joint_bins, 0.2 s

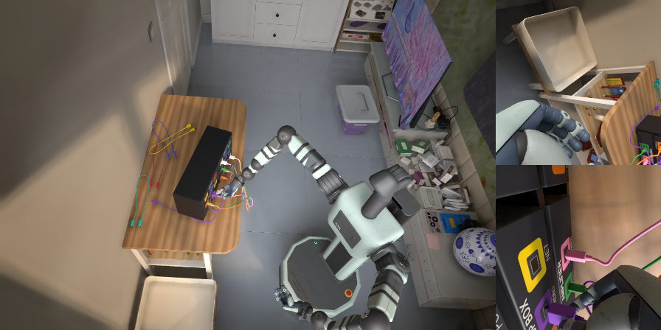R joints 146 72 -20 100 -17 7 112, 502 -512 113, 100 -5 -1, -1 11 -99, 0, tips 11 31 104, 13 50 106, 5 38 53, -8 36 47. L joints 121 24 2 115 -49 -2 59, 466 63 187, 3 -100 8, -50 5 87, 24, tips 12 -21 104, 18 -58 106, 3 -57 105, -10 -58 102. Torso joints 712. Base. Camera 816 257 1658, -29 -47 -83, -89 46 5

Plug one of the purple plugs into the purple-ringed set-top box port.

126 128 131 124 129 124 129 0 128 128 128 128 128 128 128 128 128 128 128 128 128 128 128 128 128 128 128 74 128 128 128 128 128 128 128 128 128 128 128 128 128 128 128 128
